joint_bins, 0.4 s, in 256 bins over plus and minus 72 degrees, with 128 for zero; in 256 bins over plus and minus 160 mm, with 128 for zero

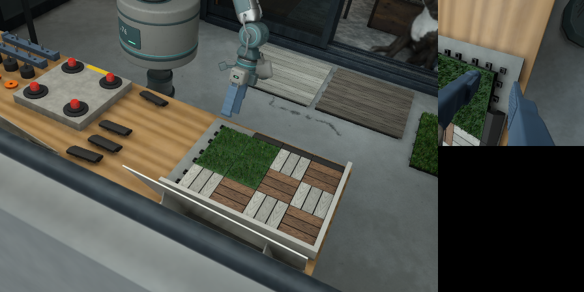R joints -81 53 88 -30 34 0, 196 633 69, 30 9 -95, -91 -26 -31, 53. Torso joints 282. Base. Camera 1047 1315 919, -55 -47 -68, -71 70 8

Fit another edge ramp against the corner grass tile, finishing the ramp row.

141 116 153 143 116 110 149 128 128 128 128
